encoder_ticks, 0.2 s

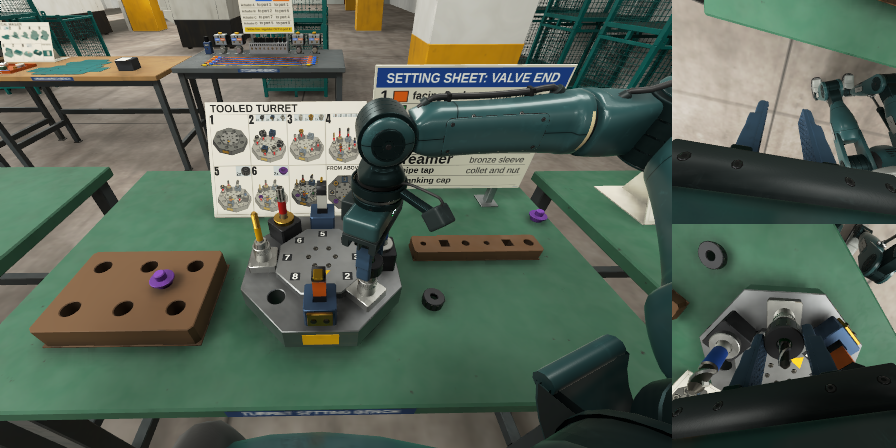R joints 105 53 -101 123 99 -87 -153, 374 -196 168, 0 0 -100, -65 76 0, 41. L joints 114 82 -100 119 -80 101 18, 353 367 215, 0 1 -100, -35 -94 0, 36. Torso joints 388. Base. Head -22 40. Camera 108 -32 505, 71 -28 -64, -37 -93 0
3245,2657,901,3442,3171,1063,311,41,3345,2977,911,3405,1135,3193,2251,36,388,0,0,2048,1799,2505

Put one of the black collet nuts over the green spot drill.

3226,2657,884,3449,3143,1086,316,1,3345,2977,911,3406,1135,3193,2251,36,388,0,0,2048,1800,2505
